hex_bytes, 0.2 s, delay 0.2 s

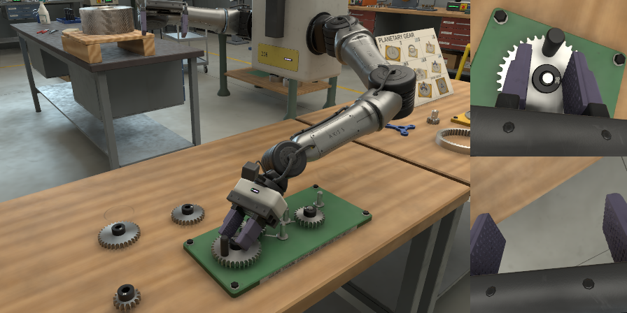R -189 138 1077, 3 89 -45, -96 -10 -26, 94. L -3 438 579, -55 58 -60, -74 0 67, 32. Base. Camera 493, 0 43 90, 100 1 0

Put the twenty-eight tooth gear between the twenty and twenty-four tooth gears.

8008008008008008000008328037D8800800800974800800800
